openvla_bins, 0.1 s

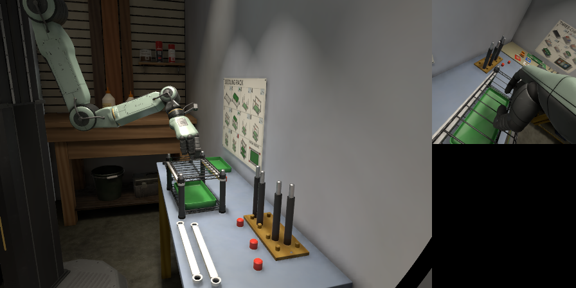R -89 52 1073, 12 95 29, 41 22 -89, 21, tips 22 28 128, 22 84 131, 8 52 89, -13 48 80. Base. Camera 476, 2 -97 -23

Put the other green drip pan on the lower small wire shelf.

128 128 128 128 128 128 47 128 128 128 128 128 128 128 128 128 128 128 128 128 128 128
